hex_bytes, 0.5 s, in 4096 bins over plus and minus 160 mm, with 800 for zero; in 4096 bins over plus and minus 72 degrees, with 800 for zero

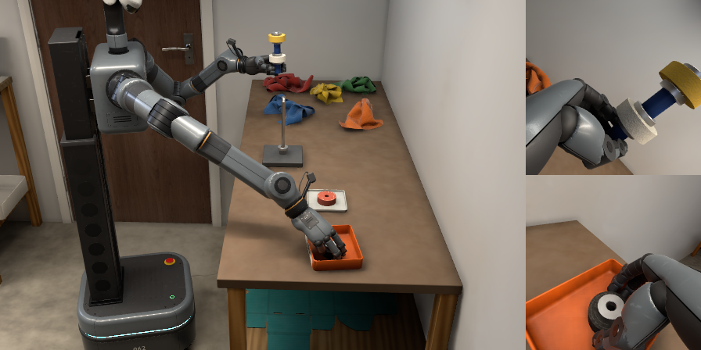R 181 909 1245, 38 90 21, 51 -1 -86, 54, tips 17 10 124, 27 81 125, 6 80 124, -14 43 57. L 47 646 1954, 48 0 -88, -88 0 -48, 17, tips 18 -31 123, 25 -64 124, 6 -65 124, -14 -43 56. Camera 934, 0 48 88, 100 0 0

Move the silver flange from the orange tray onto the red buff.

8AD80F6937FA6878064327FD79080181087780280087080D7FF7E3850800800800800800800F93800800800800800800800800800800800800
